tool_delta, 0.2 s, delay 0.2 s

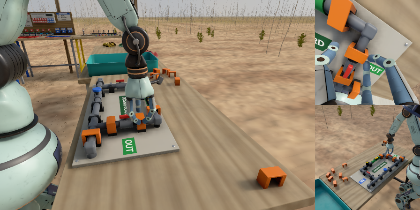R -55 310 535, 3 100 -1, 22 -2 -98, 51, tips 0 -80 146, 10 3 147, -10 3 147. Base. Camera 1197, 0 43 90, 100 1 0

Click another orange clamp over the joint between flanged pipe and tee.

R525527455500500518499t500500500i498502500m502503499 B500500500
